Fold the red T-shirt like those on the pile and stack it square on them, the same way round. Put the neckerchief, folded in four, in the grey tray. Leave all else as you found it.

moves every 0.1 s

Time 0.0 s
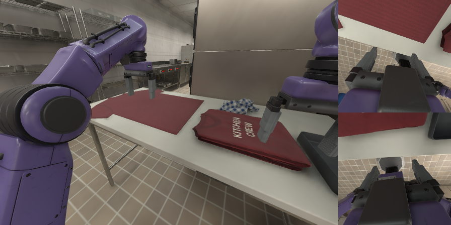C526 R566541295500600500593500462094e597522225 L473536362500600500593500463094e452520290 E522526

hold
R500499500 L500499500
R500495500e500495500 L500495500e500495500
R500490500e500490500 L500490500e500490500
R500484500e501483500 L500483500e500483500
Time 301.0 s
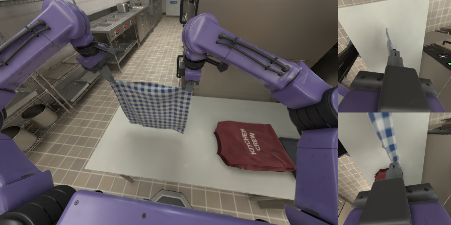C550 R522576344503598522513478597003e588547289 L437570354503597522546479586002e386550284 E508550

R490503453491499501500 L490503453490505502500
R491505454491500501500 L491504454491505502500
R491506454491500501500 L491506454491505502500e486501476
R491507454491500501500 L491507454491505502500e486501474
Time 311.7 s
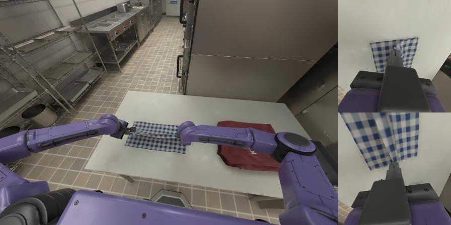C550 R525656330504594535512465593003e601590286 L436655339505593535529465589002e374573269 E508550

R498529483505500499500e500519494 L497533483505500500500
R498526486505500500500e499516495 L498531486505500500500
R499522491504500500500e499513496 L498526490504500500500
R500516494503500500500 L499519493503500499500
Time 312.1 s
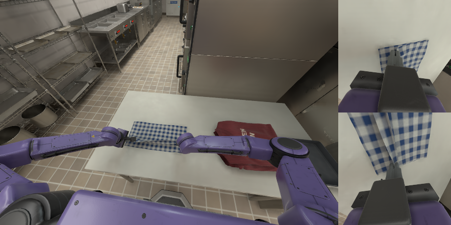C550 R524667325505591541512459590003e601595284 L436666333505591541529459587002e373576268 E508550

R500510496 L499511497
hold
L500501500
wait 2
R501500501496500500532 L500500500496500501532
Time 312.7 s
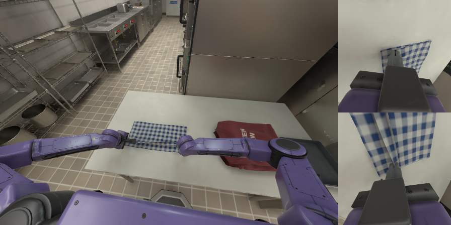C550 R524668324505591542512458590003e601597284 L436668333506591542529458586002e373576268 E508550

R501500501492500500500 L500500499492500501500
R500501501489500501500 L500500500489500502500
R500501501488500501500 L500501499488500502500
R500501500488500501500 L500501500487500502500
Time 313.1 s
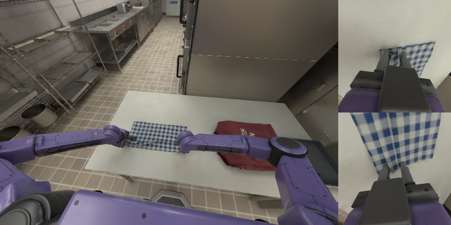C550 R524669324504595532512468594035e600595284 L435669333504595532529468590034e375575272 E508550

R500500500489500501500 L500500499488500502500
R500500499492500501500 L500500499491500501500
hold
hold
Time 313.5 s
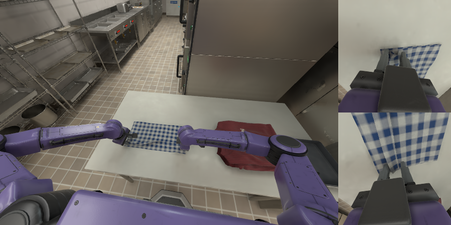C550 R524669324503598521512478597035e599594285 L435669332503598521530479593034e376573276 E508550

hold
hold
R500496500495500501500e499501500 L501501501496497501500
R500492500490500502500e498499501 L502502502491495501500
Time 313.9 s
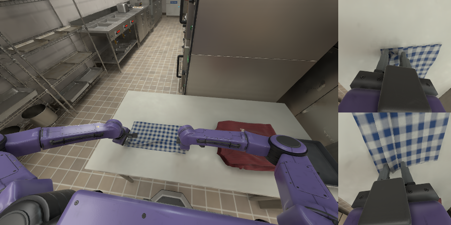C550 R524668324503598520512479597035e600594286 L435669332502598520529480594034e377573277 E508550

R500492504486500502500 L503502505487492501500
R500495509485500502500 L504502509485490501500
R500500512487500502500 L504502512488490501500
R500503510491500501500 L504501514491491500500e514500520
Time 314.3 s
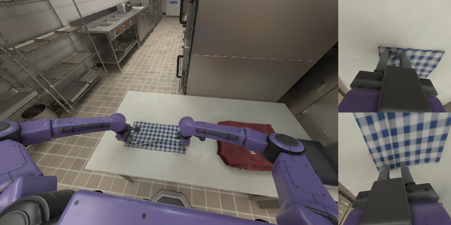C550 R524667326501600506513494599035e597594287 L436670334500600506520494598034e382571286 E508550

R500508506 L503500512496494500500e509502512
R500509502 L502499509498496500500e505502507
R500508500 L501499505500498500500e504499504
L500500502
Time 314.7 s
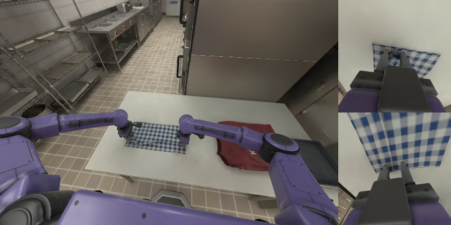C550 R524670328500600500513500599035e595595288 L437670338500600500513500599034e385572289 E508550

hold
hold
hold
R500499500 L498498503
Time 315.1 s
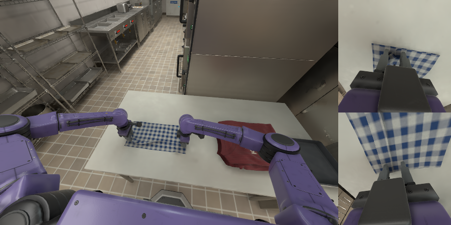C550 R524669328500600500513500599035e595595288 L437669339500600500513500599034e385570289 E508550

R500500501 L496496506
L495496510
R500501502 L496498512
R500501501 L498502511
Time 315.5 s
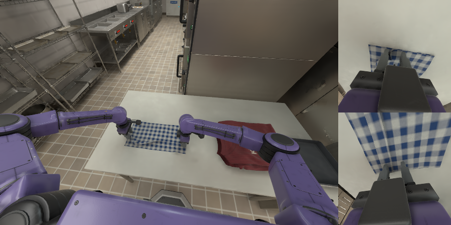C550 R524669328500600500513500599035e595595288 L436668342500600500513500599034e386570290 E508550

R500502501 L500505510
R500502500 L501505506
hold
hold
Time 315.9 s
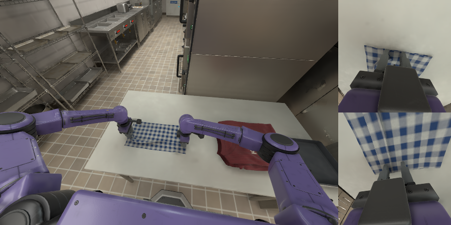C550 R524670328500600500513500599035e595595288 L436669344500600500513500599034e387570292 E508550

hold
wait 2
R500501500 L503501499
R501501500499500501500 L505502499
L505502499
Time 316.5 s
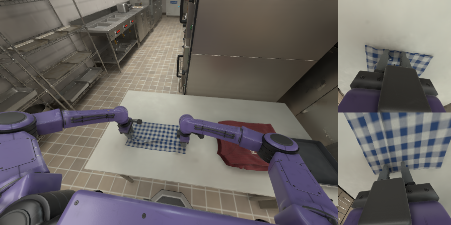C550 R524670328500600500513500599035e595595288 L437670344500600500513500599034e388570292 E508550

R501501500
R500501499500500500500
hold
hold
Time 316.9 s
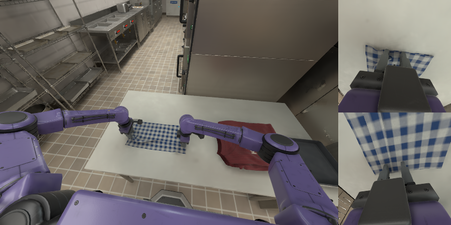C550 R524670328500600499513501599035e595595288 L437670344500600500513500599034e388570293 E508550

R500499500
hold
R500500500
R500502500 L500501500
L500502500
L500503500
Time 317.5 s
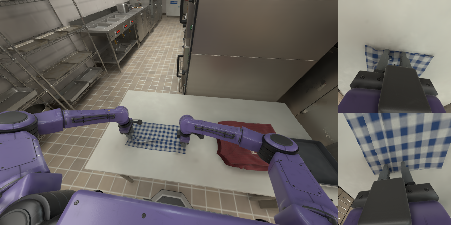C550 R524670328500600499513501599035e595595288 L437670344500600500513500599034e388570293 E508550

hold
hold
R500501501
hold
hold
R500501500
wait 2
R500501498500500500515 L499503498500500500515
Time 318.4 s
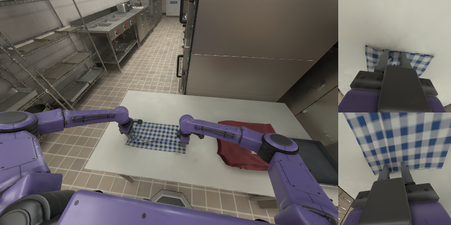C550 R524671329500600499513501599035e595595288 L437670344500600500513500599034e388570293 E508550

R499501495 L498502494
R499501494 L497502493
R499501495 L497502494
hold
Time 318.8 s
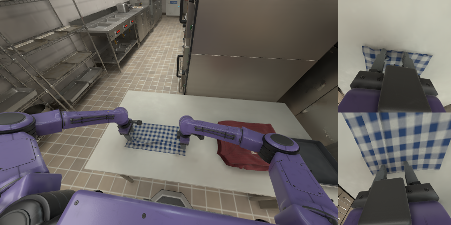C550 R524671327500600499513501599049e595595288 L437670342500600500513500599049e387570292 E508550

hold
hold
hold
hold
R500501498500500500515 L498502498500500500515
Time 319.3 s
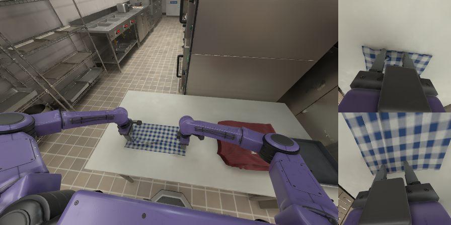C550 R524671327500600499513501599050e595595288 L437670342500600500513500599049e387570292 E508550

R499501495 L497503494
R499501493 L496503493
hold
hold
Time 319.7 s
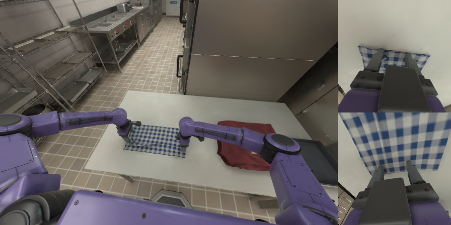C550 R524671325500600500513501599064e596595288 L436670341500600500513500599064e386570291 E508550

hold
hold
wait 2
R500500499501500500500 L497499499
R499499498 L496496498
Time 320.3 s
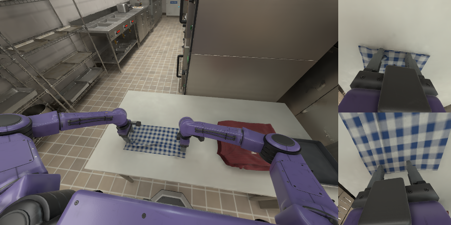C550 R524671325500600500513500599064e596595287 L436670340500600500513500599064e386570290 E508550

R499498495 L496493497
R498499491 L497491496
R499499487 L498491496500501500500
R498500484 L498492496
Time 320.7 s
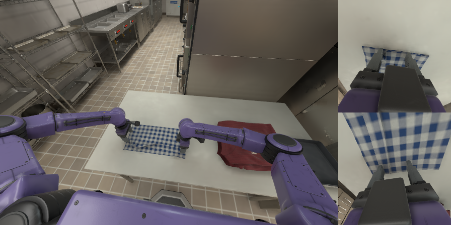C550 R524670323500600500513500599064e597594287 L435668339500600500513500599064e384569288 E508550

R498500482 L498493496
R498500480e504501496 L498494497500501501500
R498500479e504502496 L498495497
R497500479e503501497 L499496497500502500500
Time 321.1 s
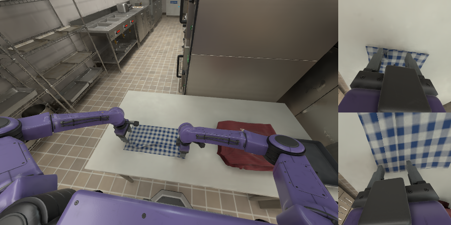C550 R523671315500600500513500599064e599595286 L434666338500600500514500599064e383569286 E508550

R497501479e502502498 L499496496
R497500480e503501498 L499496497500502500500
R498500480e502501498 L499496498500502500500
R498500480e502501498 L500496498500503500500
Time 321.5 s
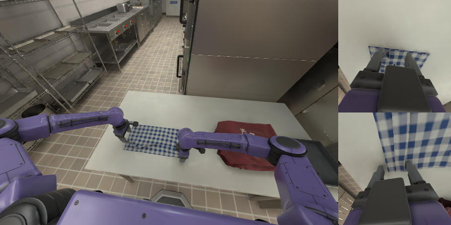C550 R522671308500600500513500599064e600595285 L434665337500600500516500599064e382569285 E508550

R498500481e502501498 L501496498500504500500
R498500481e502502498 L502497498500504500500
R498500482e501501499 L502497498500505500500
R498500481e501501499 L502497498500505500500
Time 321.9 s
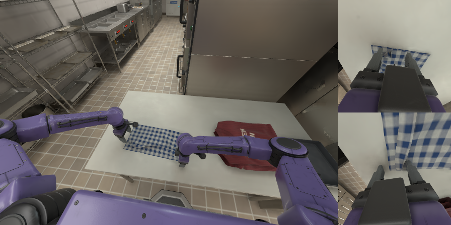C550 R521671302500600500513500599064e601596284 L434663336500600500521500598064e381569284 E508550

R498500482e500501499 L503497498500505500500
R498500482e500502499 L503497498500504500500
R498500483e500502499 L504498498500504500500
R498500484e499501500 L504498499500503500500
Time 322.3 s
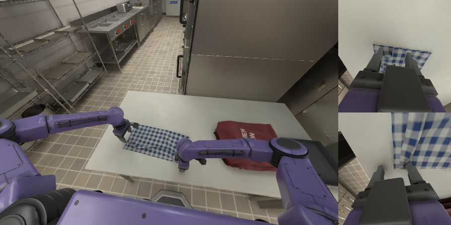C550 R520671296500600500513500599064e601596284 L435662336500600500526500596064e381568284 E508550

R498500487e499501500 L503499499500503500500
R499500490e499501500 L502499499
hold
L501499500500501500500
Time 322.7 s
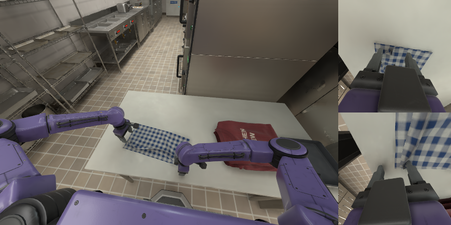C550 R520671292500600500513500599064e601596284 L436662335500600500529500596064e382568284 E508550

hold
R500500500
L500500500
hold
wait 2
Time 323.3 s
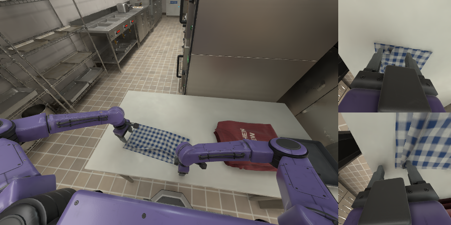C550 R520671292500600500513500599064e601596284 L436662335500600500530500595064e382568284 E508550

R500491501500500499500
R500482502
R500476504500503499500
R501477507500507500500e503487502
